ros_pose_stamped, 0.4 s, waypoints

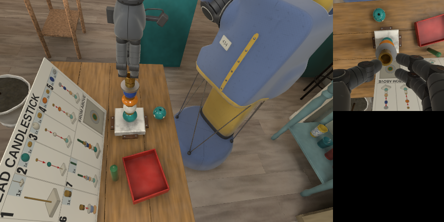R 667 19 302, 0 0 -100, 53 85 0, 23, tips 0 -23 176, 15 22 178, -15 23 178. Camera 862 399 663, -44 -44 -79, -82 54 16
pose: {position: {x: 0.6674, y: 0.0193, z: 0.3022}, orientation: {x: -0.275, y: -0.962, z: -0.001, w: 0.003}}
gripper: {position: 0.0232}
thumb: {thumb_x: 0.0000, thumb_y: -0.0231, thumb_z: 0.1760}
index: {index_x: 0.0152, index_y: 0.0222, index_z: 0.1776}
middle: {middle_x: -0.0152, middle_y: 0.0230, middle_z: 0.1776}

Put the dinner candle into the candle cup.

pose: {position: {x: 0.7178, y: 0.0779, z: 0.2820}, orientation: {x: -0.304, y: -0.953, z: -0.002, w: 0.001}}
gripper: {position: 0.0245}
thumb: {thumb_x: 0.0000, thumb_y: -0.0248, thumb_z: 0.1764}
index: {index_x: 0.0152, index_y: 0.0235, index_z: 0.1778}
middle: {middle_x: -0.0152, middle_y: 0.0227, middle_z: 0.1778}
